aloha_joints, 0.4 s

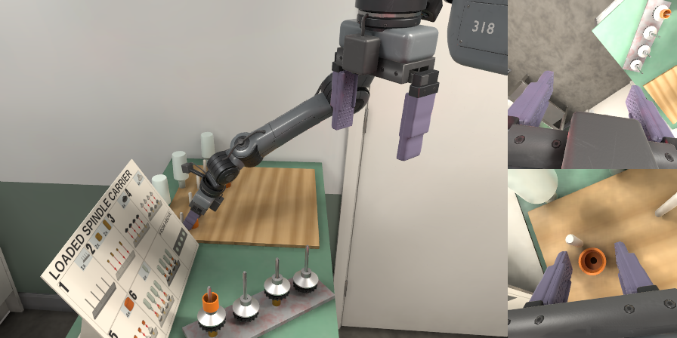R joints -7 29 13 61 -11 -36 -127, 373 -635 38, 32 -38 -87, -76 -65 0, 55. L joints 148 -1 -132 113 -30 39 -156, 392 -2 538, 0 0 -100, 0 -100 0, 94. Torso joints 742. Base. Camera 757 310 738, -47 -74 -47, -84 54 -1
[2.577, -0.019, -2.309, 1.978, -0.519, 0.680, -2.731, 1.00, -0.129, 0.500, 0.220, 1.064, -0.188, -0.628, -2.212, 0.58, 0.742, 0.000, 0.000, 0.000]

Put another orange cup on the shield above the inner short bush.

[2.577, -0.019, -2.309, 1.978, -0.519, 0.680, -2.731, 1.00, -0.120, 0.499, 0.211, 1.044, -0.181, -0.615, -2.214, 0.21, 0.742, 0.000, 0.000, 0.000]
